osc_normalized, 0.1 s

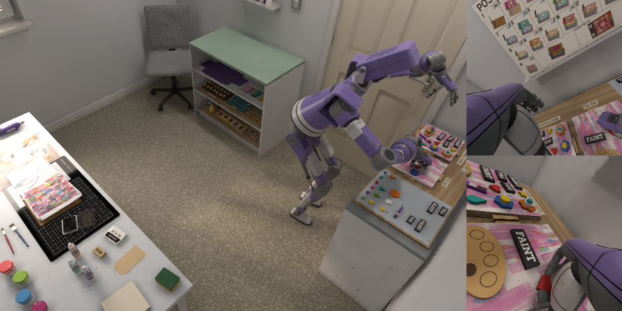R 536 34 29, 0 0 -100, 92 40 0, 15, tips 18 26 107, 18 67 108, 6 45 63, -10 43 56. L 476 162 399, 0 0 -100, -100 0 0, 96, tips 15 12 123, 21 -106 124, 4 -106 125, -13 -107 122. Base. Camera 321 -1618 1440, -37 59 -72, 84 54 1

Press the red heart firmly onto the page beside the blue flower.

[0.000, 0.000, 0.000, 0.000, 0.000, 0.000, 0.58, -0.006, -0.009, 0.000, -0.006, 0.008, 0.006, 0.000, 0.000, 0.000, 0.000, 0.000, 0.000, 0.000, 0.000, 0.000, 0.000, 0.000, 0.000, -1.00, 0.000, 0.000, 0.000, 0.000, 0.000, 0.000, 0.000, 0.000, 0.000, 0.000, 0.000, 0.000, 0.000, 0.000, 0.000]
